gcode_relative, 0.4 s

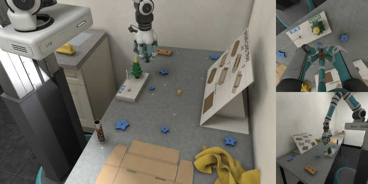R 359 323 966, 0 0 -100, 95 31 1, 22, tips 0 -19 146, 17 -5 146, 11 15 146, -12 16 146, -18 -6 146. Base. Camera 818 -552 1568, -40 66 -64, 88 46 -7

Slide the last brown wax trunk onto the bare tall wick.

G91 G1 X-28.4 Y-59.9 Z36.7 A-0.3 B0.0 C15.6 S7.1
M100 (index) -0.5 -1.3 -0.9
M100 (middle) 0.8 -1.1 -0.1
M100 (ring) 0.5 0.5 -0.9
M100 (little) 0.2 1.3 -0.2
